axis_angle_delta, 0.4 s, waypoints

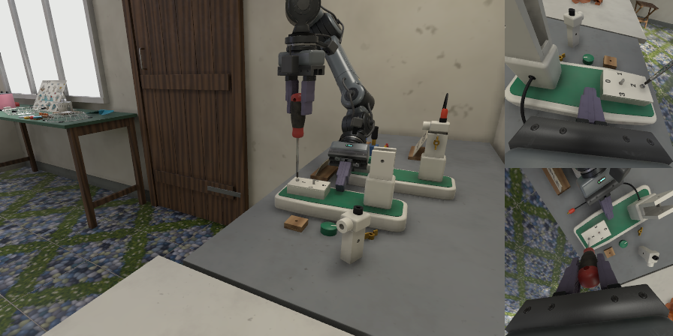R 278 20 1037, 0 0 -100, 95 -32 0, 32. L 376 60 852, 3 -83 -56, -100 -3 -1, 0. Base. Camera 530 -627 1127, -48 82 -32, 87 50 -2

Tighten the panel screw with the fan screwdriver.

right position: -0.2 -0.1 0.0; rotation: 0.00 0.00 1.00 49.7; gripper: 2.3
left position: -0.1 0.2 -0.4; rotation: 0.95 0.30 0.10 0.6
base: 0.0 0.0 0.0
